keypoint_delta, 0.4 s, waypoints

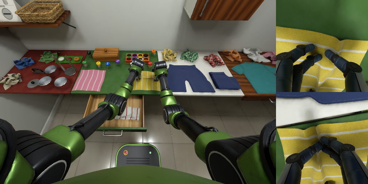R 163 746 614, 0 100 -1, -10 -1 -100, 0, tips 0 -8 146, 12 5 148, -12 5 147. L 4 747 633, 0 100 0, 1 0 100, 12, tips 0 15 147, 12 -23 146, -12 -6 147. Base. Head 0 57. Camera 1565, 0 84 54, 100 0 0

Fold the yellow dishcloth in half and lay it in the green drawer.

R500500500t500509496i500491496m500493497 L500506498499501485499500508t500490499i500501501m500505500 B500500500
